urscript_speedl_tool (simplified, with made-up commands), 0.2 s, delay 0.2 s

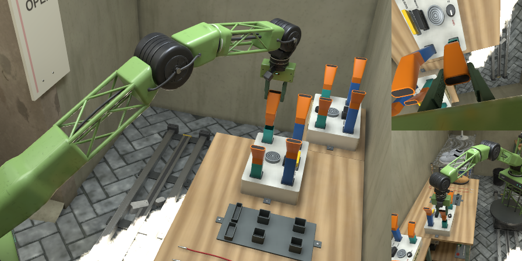R 283 828 1345, 0 100 0, -95 0 31, 45. Base. Camera 1049, 0 58 81, 100 -1 0

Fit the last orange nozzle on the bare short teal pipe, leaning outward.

speedl(in_tool([-0.001, 0.002, 0.087, 0.01, 0.04, -0.04]), a=5)
rq_move(166)
set_base([0.000, 0.000, 0.00])
